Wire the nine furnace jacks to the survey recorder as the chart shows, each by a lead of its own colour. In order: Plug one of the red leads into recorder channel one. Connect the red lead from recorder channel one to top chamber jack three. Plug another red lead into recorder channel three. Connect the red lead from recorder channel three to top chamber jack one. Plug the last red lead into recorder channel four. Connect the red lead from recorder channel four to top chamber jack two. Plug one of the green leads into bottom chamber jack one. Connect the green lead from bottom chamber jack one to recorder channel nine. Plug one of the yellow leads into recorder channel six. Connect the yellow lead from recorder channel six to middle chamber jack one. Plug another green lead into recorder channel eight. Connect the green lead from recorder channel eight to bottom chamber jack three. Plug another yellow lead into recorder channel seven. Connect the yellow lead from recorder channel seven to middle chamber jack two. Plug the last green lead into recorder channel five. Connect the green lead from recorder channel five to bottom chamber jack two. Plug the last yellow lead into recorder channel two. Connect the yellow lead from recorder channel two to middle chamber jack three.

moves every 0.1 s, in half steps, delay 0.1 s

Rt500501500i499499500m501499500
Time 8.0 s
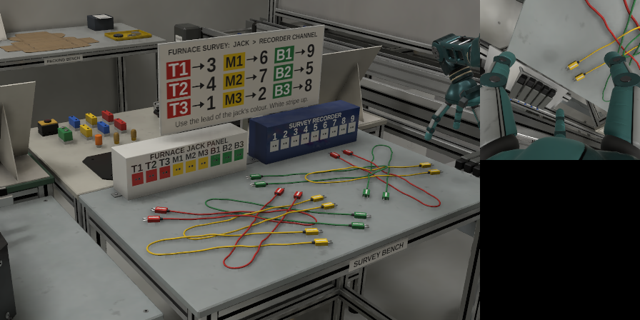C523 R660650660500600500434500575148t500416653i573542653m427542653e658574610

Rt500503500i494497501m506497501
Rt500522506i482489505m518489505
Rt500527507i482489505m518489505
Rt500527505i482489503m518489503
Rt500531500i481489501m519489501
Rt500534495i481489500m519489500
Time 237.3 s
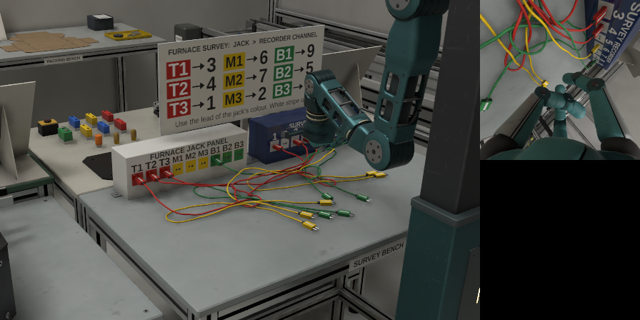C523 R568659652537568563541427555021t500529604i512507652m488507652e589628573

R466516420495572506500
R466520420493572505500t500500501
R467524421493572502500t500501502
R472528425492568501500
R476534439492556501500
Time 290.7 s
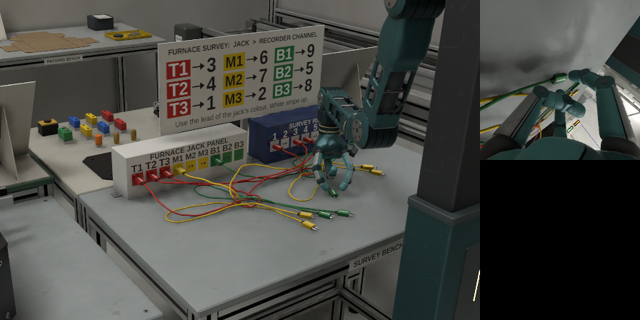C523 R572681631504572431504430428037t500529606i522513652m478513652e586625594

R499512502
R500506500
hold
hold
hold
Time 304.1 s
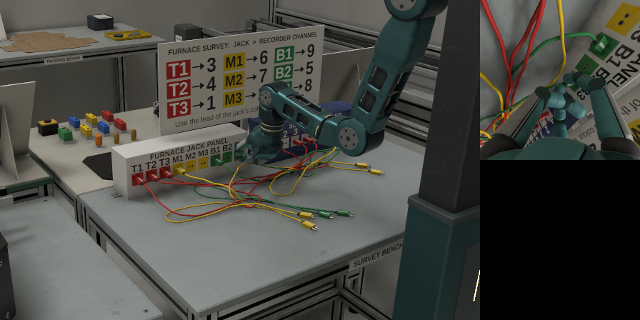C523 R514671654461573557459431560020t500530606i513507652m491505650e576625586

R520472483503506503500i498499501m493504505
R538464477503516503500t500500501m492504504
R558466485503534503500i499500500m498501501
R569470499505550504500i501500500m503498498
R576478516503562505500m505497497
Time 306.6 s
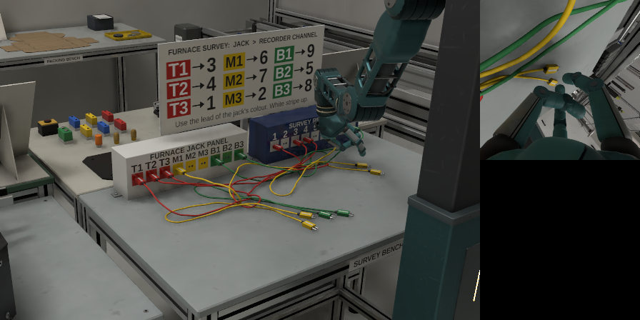C523 R596672678569572497572430496022t500529606i512507653m488507653e583615614

hold
Rt500500498i508504499m492505499
Rt500499498
Ri509505500m492505500
hold
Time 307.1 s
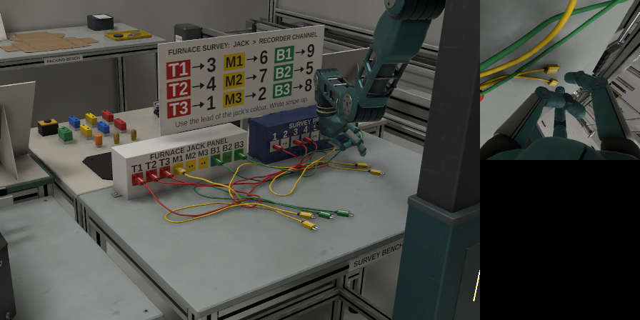C523 R596672678569572497572431496029t500529605i517510652m483510652e583615614

hold
Rt500501501
Rt500501502
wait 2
R500508500500502500500
R500518503500504500500
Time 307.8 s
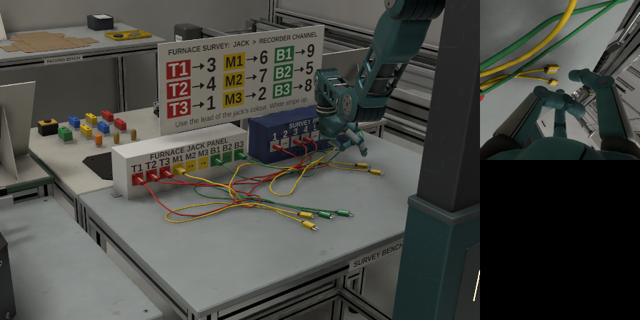C523 R596673677569572497572431496037t500530606i522513653m478512652e583615614

R500530503500506500500
R500538503500506500500
R502538501500506500500
R502530501
R500520500
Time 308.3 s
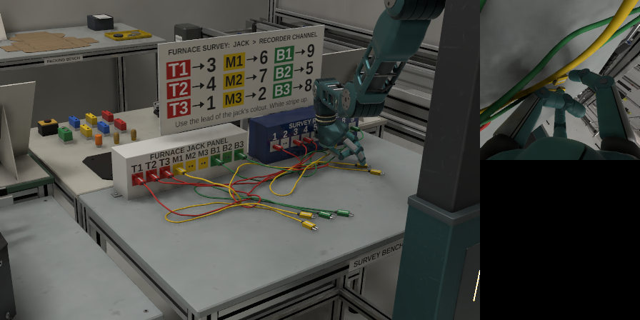C523 R596681678569572493571430493037t500530606i522513653m478512652e582613618

R500512500
hold
R500502500
hold
hold
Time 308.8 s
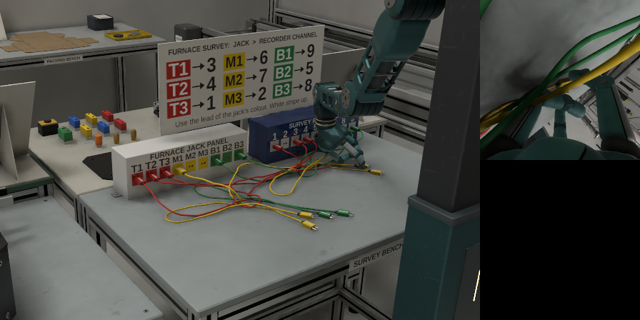C523 R596683678569572493572431493037t500530606i522513653m478512652e582613618

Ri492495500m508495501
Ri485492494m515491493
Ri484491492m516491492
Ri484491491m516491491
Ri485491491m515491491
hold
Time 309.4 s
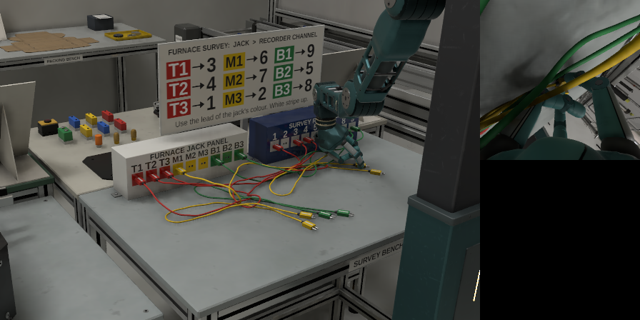C523 R596683678569572493572431493026t500530606i515509651m486508650e582613618

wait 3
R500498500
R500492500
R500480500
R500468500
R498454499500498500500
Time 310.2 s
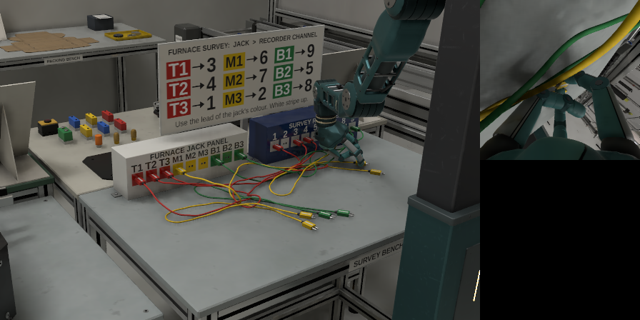C523 R596679678569572494572431493022t500530606i513507650m488507649e582614617

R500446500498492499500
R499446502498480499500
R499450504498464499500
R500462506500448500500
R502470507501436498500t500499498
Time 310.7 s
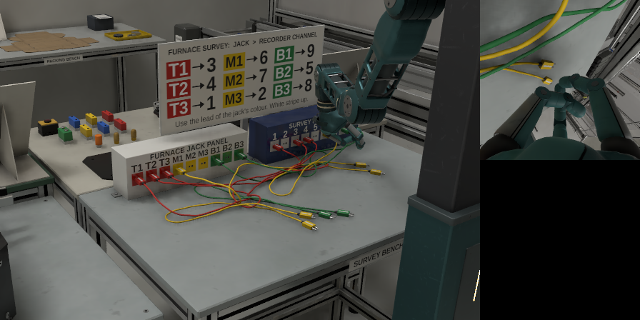C523 R596667679569572506572431507012t500530606i506504646m494503646e583616613

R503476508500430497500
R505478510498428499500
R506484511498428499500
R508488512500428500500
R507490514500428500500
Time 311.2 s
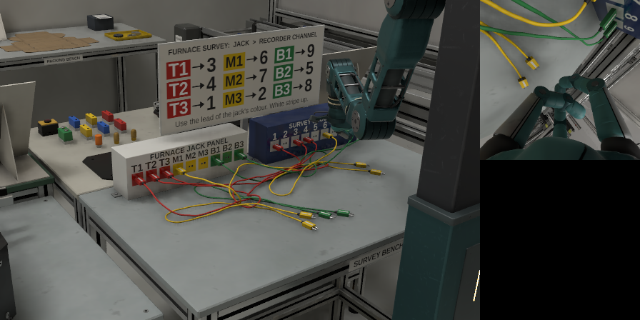C523 R596662682552572546554430547012t500529604i506504646m494503646e586622602

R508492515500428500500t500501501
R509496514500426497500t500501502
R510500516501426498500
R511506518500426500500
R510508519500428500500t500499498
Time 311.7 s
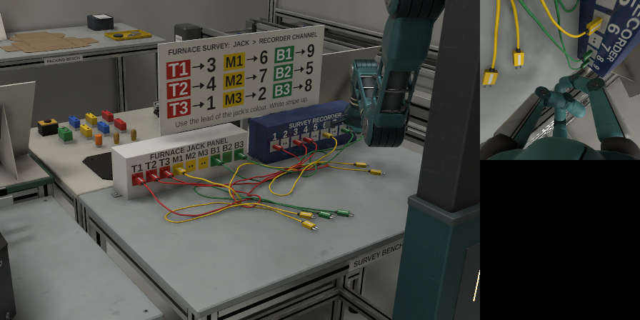C523 R598661687510572569510430571012t500530606i506504646m494503646e593624596

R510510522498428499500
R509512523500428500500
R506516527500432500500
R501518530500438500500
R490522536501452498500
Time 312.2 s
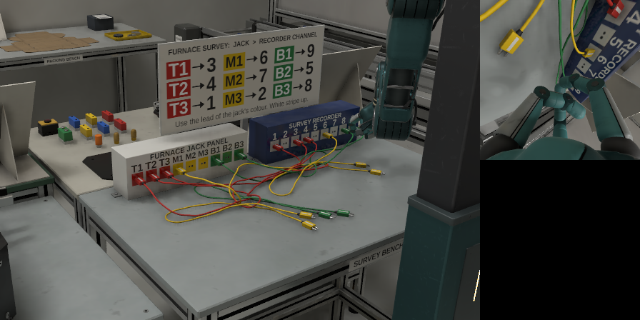C523 R598665693468572562468430564012t500529604i506504646m494503646e599621605

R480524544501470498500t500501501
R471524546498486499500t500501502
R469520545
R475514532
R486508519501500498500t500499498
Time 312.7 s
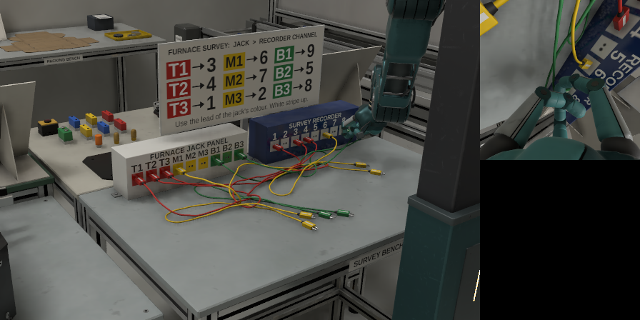C523 R592670704460572557459431559012t500529606i506504646m494503646e599614616

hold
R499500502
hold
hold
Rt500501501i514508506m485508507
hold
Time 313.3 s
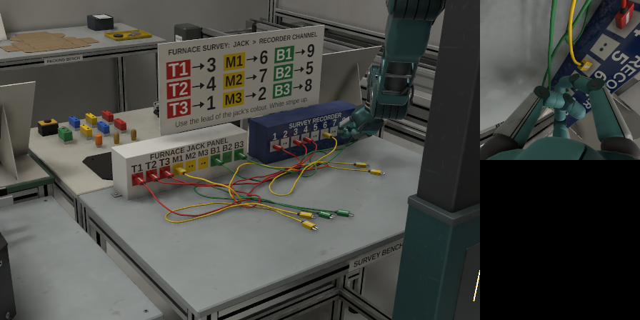C523 R591671705461572557458431559012t500529604i507504646m494503646e598614617

Rt500501502i514508506m486508506
Ri507504502m493504502
hold
Rt500499498
hold
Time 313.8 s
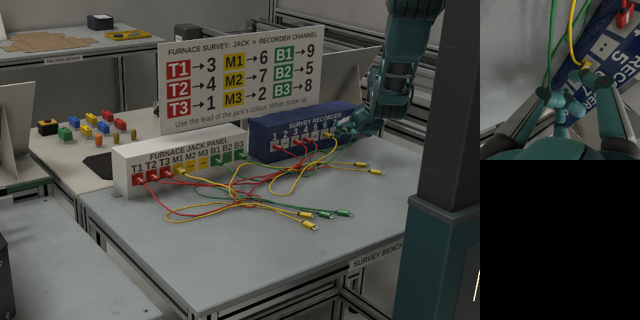C523 R591671705461572557458431559036t500529604i522513652m478513653e598614617

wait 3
R505494494t500500501
R510490485500502500500
R516484472500508500500t500501502
R520480462500518500500
R515476458500536500500
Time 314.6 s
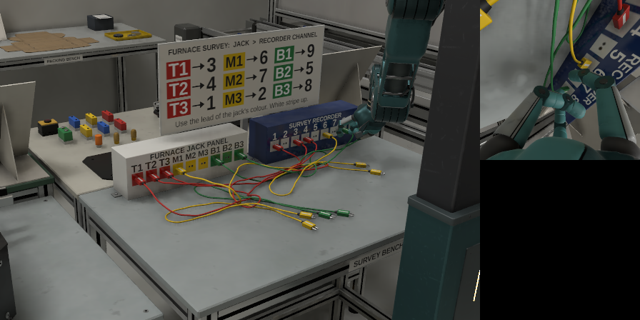C523 R593669702462572558460431560037t500529605i522513652m478513653e599616614

R508476460500552500500
R499478465502564501500
R496480468502570501500
R495484469499572502500
R496486470499572502500
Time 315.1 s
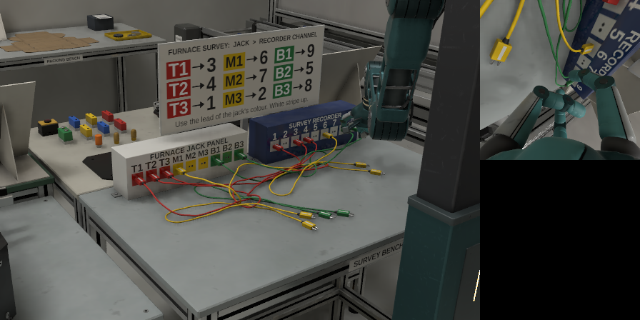C523 R596662692496572570495430571037t500530606i522513652m478513653e593623599

R497488473500572500500
R497492473500574500500
R497498476500574500500
R498502477500574500500
R500506479500574500500
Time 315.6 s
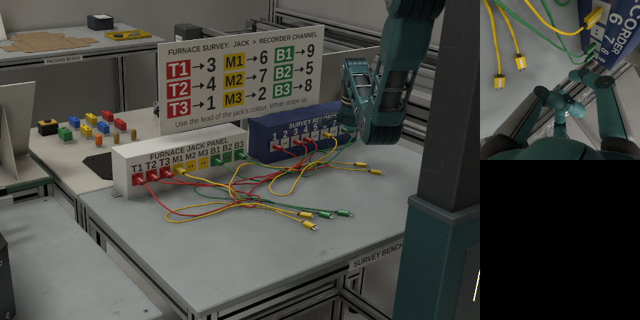C523 R596660685539572558539430560037t500530606i522513652m478513653e588623599

R500510479502574501500
R501514480502572501500
R504516480500572500500
R504518480500572500500
R504524483500568500500
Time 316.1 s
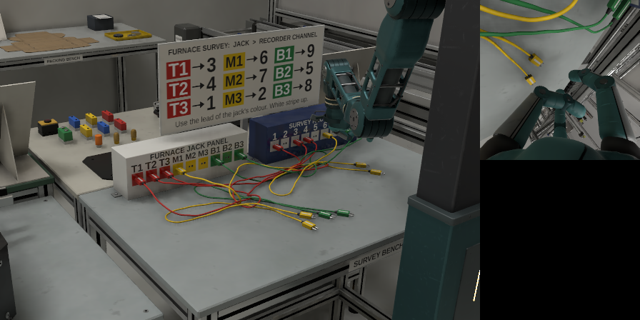C523 R598663678566571523567430524037t500530606i522513652m478513653e584620606

R505532485500556500500
R505534488502542501500
R504532493502526501500
R503524497
R500514500
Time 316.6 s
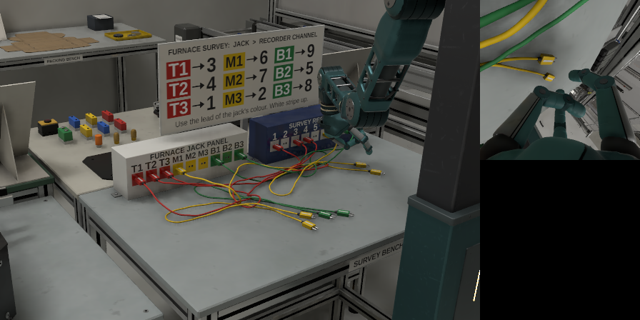C523 R599671675570571497571430497037t500530606i522513652m478513653e584617611

hold
hold
hold
R496506505
R491514511
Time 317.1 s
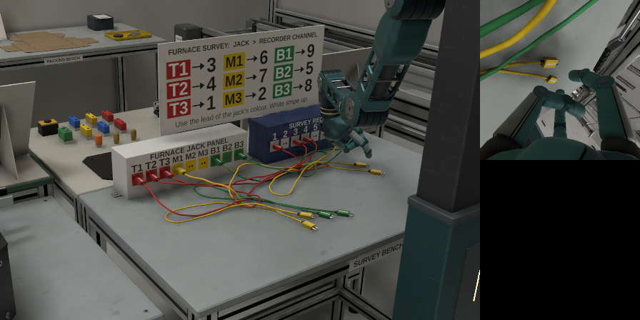C523 R599673675570572497572430496037t500530606i522513652m478513653e584617611

R486524517499500502500
R483530520
R488530514
R495526506
R499524502
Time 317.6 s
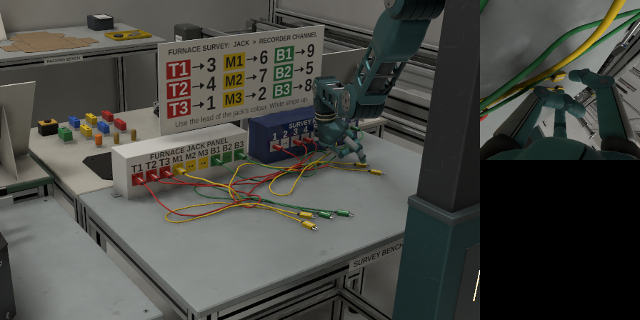C523 R596680678570572496572430497037t500530606i522513652m478513653e582614617

R500524500
R500518500
R500512500
R499506502
hold
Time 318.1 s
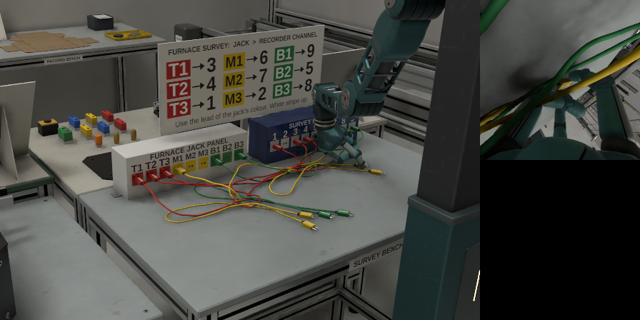C523 R596683679569572496572430496038t500530606i522513652m477513653e582613618

hold
R498502499m501499499
R498500499
R500498500m502499498
Rm502499499
R501498498m500500501
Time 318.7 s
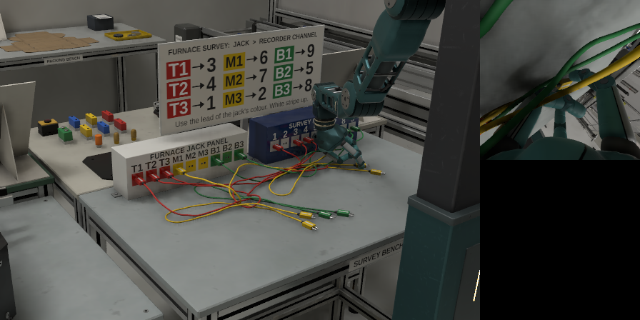C523 R596683679569572496572431496036t500530606i522513652m479512651e582613618

Rm499501501
R500498500
hold
hold
hold
Ri492496501m509495500
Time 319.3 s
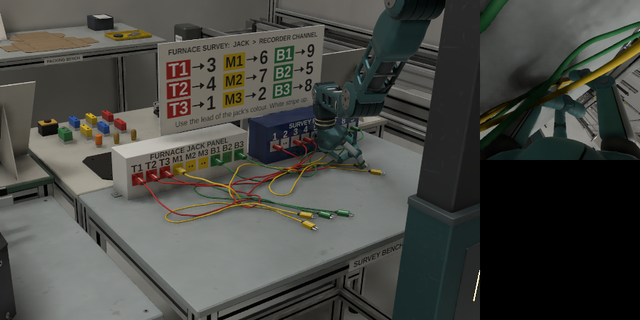C523 R596683679569572496572431496037t500530606i522513652m478513652e582613617

Ri484491492m516491492
Ri484491492m516491492
Ri484491491m515491491
Ri485491491m515491490
hold
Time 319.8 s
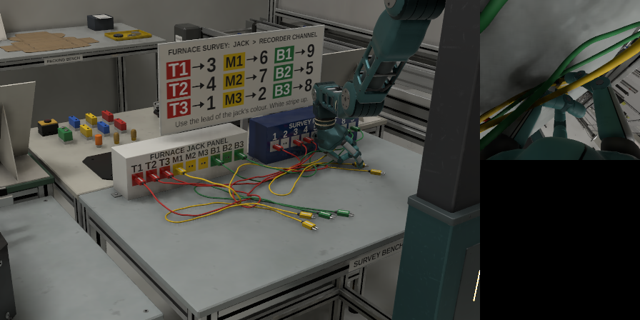C523 R596683679569572496572431496026t500530606i515509651m487508650e582613617

hold
Rm514492491
Rm514492492
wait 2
R503498497
R504496493
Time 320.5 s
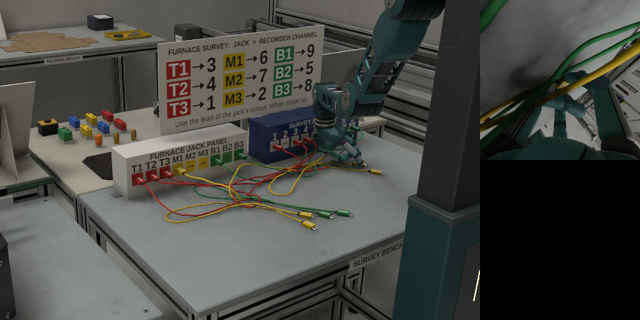C523 R596683678569572496572431496025t500530606i516509651m487508649e582613617

R506492490
R510486485
R516478479
R521472470
R526462464
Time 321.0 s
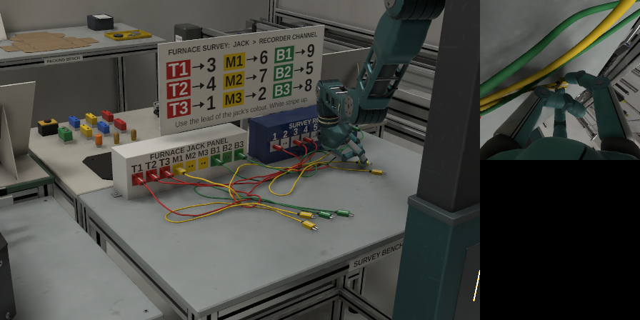C523 R598679675569572497572431496025t500530606i516509651m487508649e583616613

R528456461500498500500
R525454466500488500500
R518456476500474497500
R510462495500456497500
R501468508498442499500
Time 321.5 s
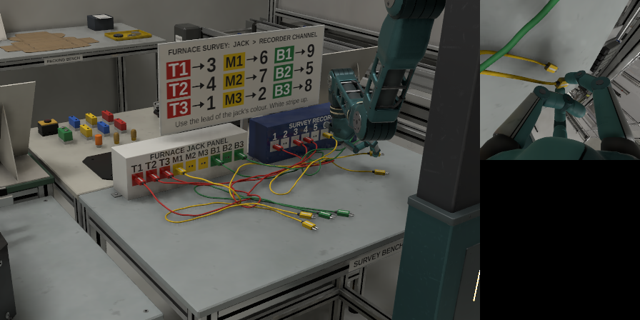C523 R604668667569572506572431505025t500530606i516509651m487508649e587622601

R497472519498434499500
R496476523498430499500
R496480526500428500500
R496482526500426500500
R498486527501426498500
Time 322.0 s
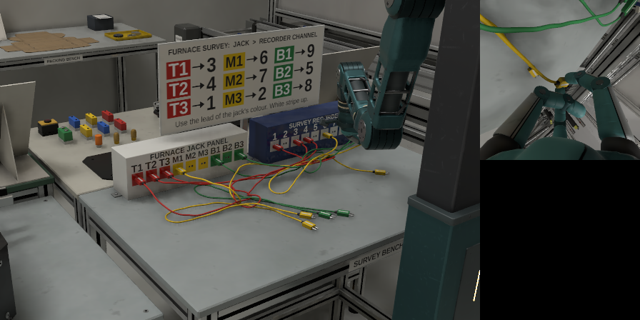C523 R602661674550572547553431549025t500530606i516509651m487507649e590625592

R498490530501426498500
R499496531500426500500
R499500531500426500500
R501504533500426500500
R502508534501426498500
